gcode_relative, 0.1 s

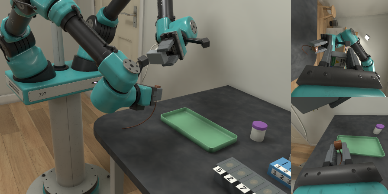R 690 8 139, -10 96 -25, 99 13 11, 17. L 687 48 254, 44 -86 -28, -14 -37 92, 39. Camera 1279 -539 478, -69 60 -40, 64 77 4

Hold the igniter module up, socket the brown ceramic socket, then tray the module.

T1 G91 G1 X-3.2 Y6.9 Z3.9 A3.5 B-0.2 C0.3 S0.0
T2 G91 G1 X0.0 Y0.0 Z0.0 A0.0 B0.0 C0.0 S0.8
